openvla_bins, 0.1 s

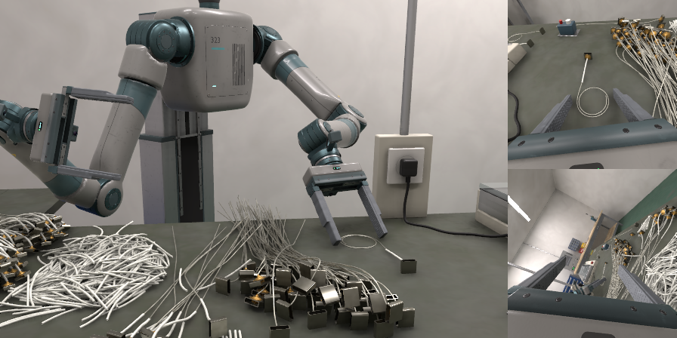R -242 -56 840, 94 14 -30, -16 99 -4, 128. L 217 135 970, 27 81 -52, -93 8 -35, 100. Camera 362, -1 -98 -22

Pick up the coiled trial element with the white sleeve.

128 128 128 128 128 128 255 128 129 128 127 128 128 199
